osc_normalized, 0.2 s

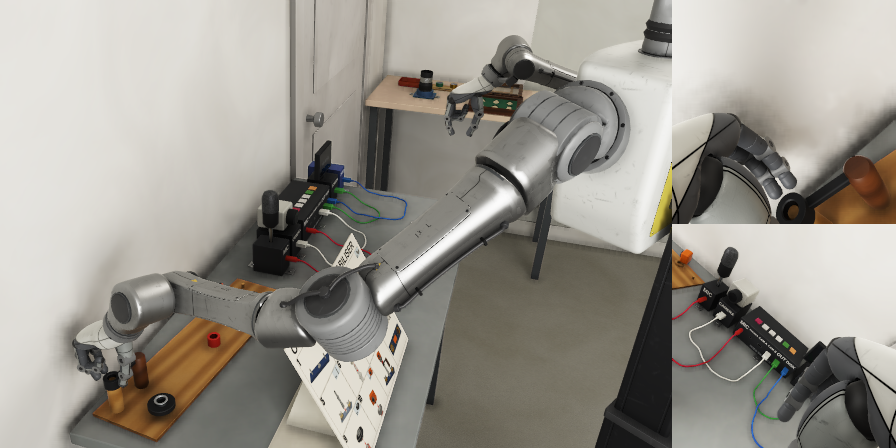R 612 -277 1139, 0 -1 -100, 78 63 -1, 16, tips 15 28 134, 16 73 135, 7 46 80, -11 43 71. L 564 737 912, 0 0 -100, -91 -41 0, 37, tips 14 -24 134, 25 -77 135, 7 -77 135, -11 -44 71. Base. Camera -338 1028 1703, 65 -59 -48, -66 -75 3

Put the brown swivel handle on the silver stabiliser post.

[0.000, 0.000, 0.000, 0.000, 0.000, 0.000, 0.70, 0.000, 0.000, 0.000, 0.000, 0.000, 0.000, 0.000, 0.000, 0.000, 0.000, 0.000, 0.000, -0.004, 0.002, -0.036, 0.000, 0.000, 0.000, 0.46, 0.003, -0.017, 0.000, 0.000, 0.019, 0.000, 0.000, 0.019, 0.000, 0.000, 0.000, 0.000, 0.000, 0.000, 0.000]
